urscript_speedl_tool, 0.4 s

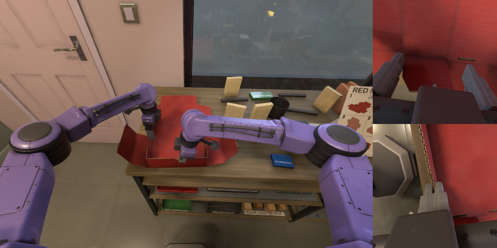R -15 545 323, -20 98 1, -1 -1 100, 2. L -158 568 501, 0 100 2, -4 2 -100, 94. Base. Head 0 47. Camera 1398, 0 73 68, 100 0 0

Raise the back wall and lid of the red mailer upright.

speedl(in_tool([0.000, 0.000, 0.000, 0.00, 0.00, 0.00]), a=5) # right
rq_move(255) # right
speedl(in_tool([0.003, 0.087, -0.073, 0.00, 0.00, 0.00]), a=5) # left
rq_move(0) # left
set_base([0.000, 0.000, 0.000])
set_head([0.00, 0.00])
